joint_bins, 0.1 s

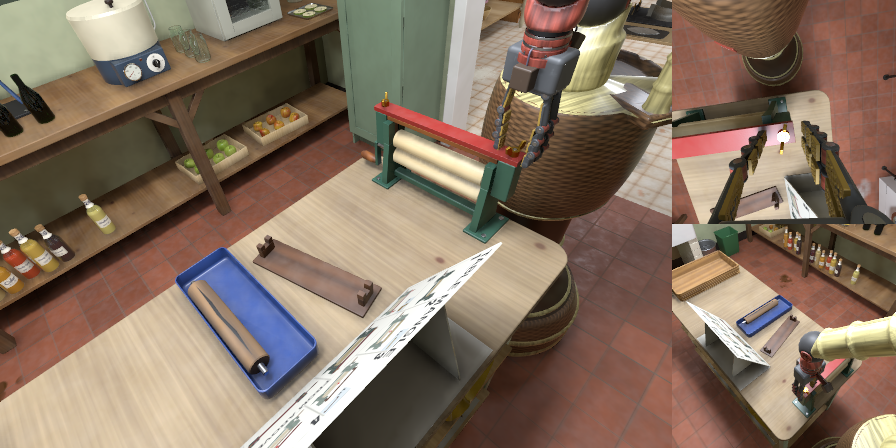R joints -40 -12 34 117 0 41 16, 322 244 232, -1 -1 -100, -41 91 -1, 56. Torso joints 254. Base. Camera 731 748 659, -7 -70 -71, -97 22 -12

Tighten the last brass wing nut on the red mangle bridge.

128 128 128 128 128 128 128 31 128 128 128 128
